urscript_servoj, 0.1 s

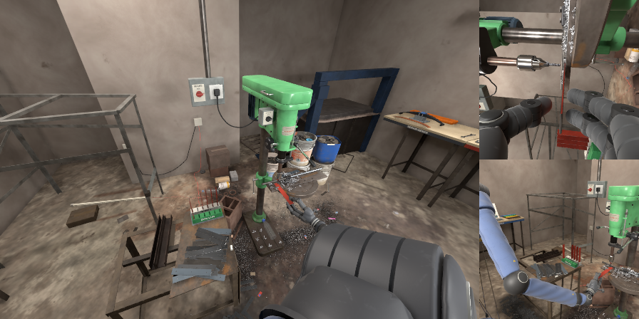R joints -27 40 17 64 16 43 -126, 495 -935 196, 98 -17 9, 9 -1 -100, 19, tips 0 -21 176, 15 20 178, -15 20 178. Torso joints 826. Base. Head -45 32. Camera 114 -74 1084, 60 -60 -53, -71 -71 0
servoj([-0.4735, 0.6950, 0.2951, 1.1167, 0.2865, 0.7475, -2.2017])
rq_move(223)
set_thumb([0.000, -0.021, 0.176])
set_index([0.015, 0.020, 0.178])
set_middle([-0.015, 0.020, 0.178])
set_torso([0.826])
set_base([0.000, 0.000, 0.0000])
set_head([-0.7864, 0.5577])

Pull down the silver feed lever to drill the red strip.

servoj([-0.5016, 0.6862, 0.3041, 1.1393, 0.2973, 0.7475, -2.1989])
rq_move(212)
set_thumb([0.000, -0.025, 0.176])
set_index([0.015, 0.024, 0.178])
set_middle([-0.015, 0.023, 0.178])
set_base([0.000, 0.000, -0.0001])
set_head([-0.7839, 0.5575])
